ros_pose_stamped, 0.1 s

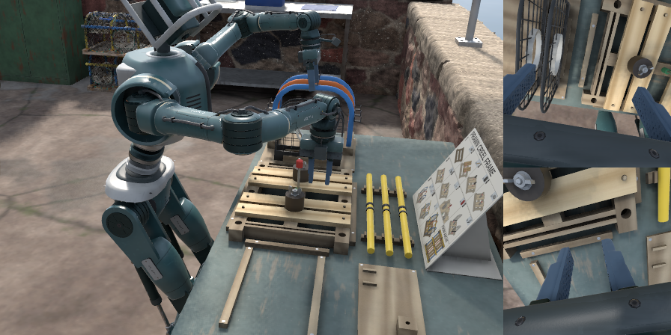R 495 -123 192, 0 0 -100, 100 -4 0, 34. L 445 341 328, 15 -4 -99, -5 -100 4, 110. Base. Camera 512 -1406 826, -14 89 -43, 99 17 2
right_pose: {position: {x: 0.4954, y: -0.1227, z: 0.1923}, orientation: {x: 0.721, y: 0.693, z: 0.001, w: 0.001}}
right_gripper: {position: 0.0339}
left_pose: {position: {x: 0.4455, y: 0.3413, z: 0.3276}, orientation: {x: 0.997, y: -0.025, z: 0.076, w: 0.020}}
left_gripper: {position: 0.1100}
base: {forward: 0.0000, left: 0.0000, turn_left: 0.000}

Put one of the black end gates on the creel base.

right_pose: {position: {x: 0.4955, y: -0.1228, z: 0.1923}, orientation: {x: 0.721, y: 0.693, z: 0.000, w: 0.001}}
left_pose: {position: {x: 0.4311, y: 0.3539, z: 0.3328}, orientation: {x: 0.999, y: -0.019, z: 0.032, w: 0.010}}
base: {forward: -0.0001, left: -0.0003, turn_left: 0.000}
